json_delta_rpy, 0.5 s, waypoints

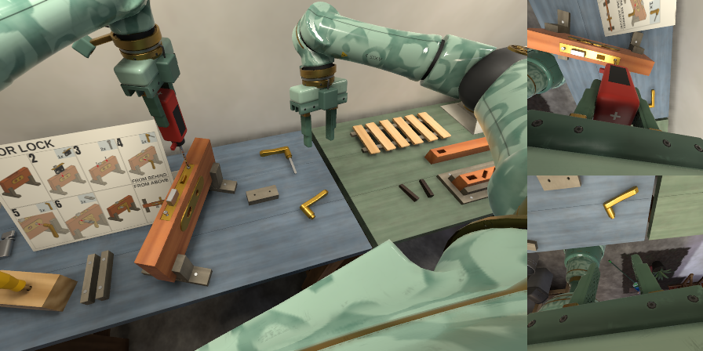R 400 -330 288, -37 4 -93, -7 -100 -1, 48. L 537 -41 368, 1 0 -100, 81 -59 1, 42. Base. Camera 105 -34 672, 54 -28 -80, -46 -89 0

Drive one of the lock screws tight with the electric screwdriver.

{"right": {"position": {"x": 0.9, "y": -0.2, "z": -0.5}}, "left": {"position": {"x": 0.0, "y": 0.2, "z": 3.9}, "rotation": {"roll": 0.2, "pitch": 0.5, "yaw": 1.3}, "grip": 0.29}, "base": {"forward": 0.0, "left": -0.1, "turn_left": 0.0}}
